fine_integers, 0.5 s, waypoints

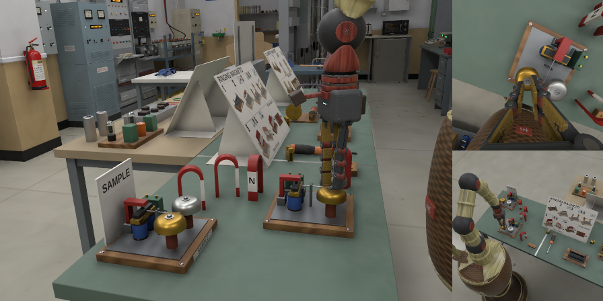R 394 48 102, 0 0 -100, 34 -94 0, 14. Base. Camera 444 798 400, 21 -93 -31, -98 -20 -5
39396,4838,10183,-30943,-5413,-51,1379,0,0,0

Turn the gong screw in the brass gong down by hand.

39625,4496,10661,-27628,-14963,-36,1381,6,18,2
